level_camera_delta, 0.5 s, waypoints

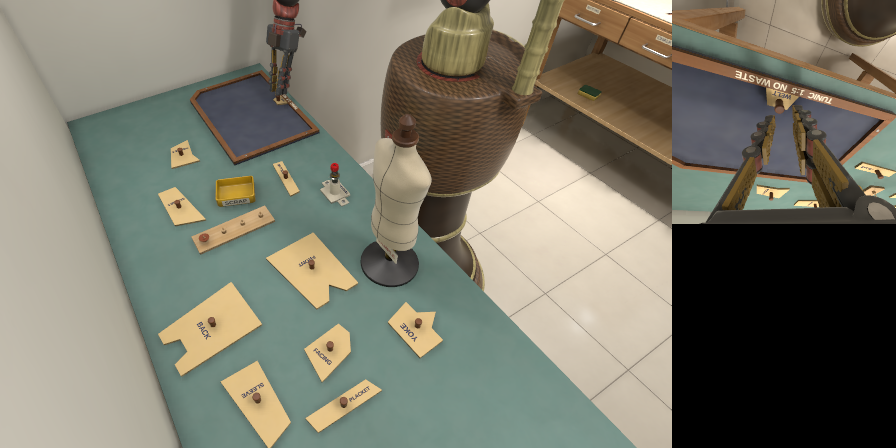R -198 787 1278, -18 94 -29, 80 -3 -61, 24. Base. Camera 852, -1 75 66, 100 1 0

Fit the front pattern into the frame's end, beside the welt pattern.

R505482309506500496507
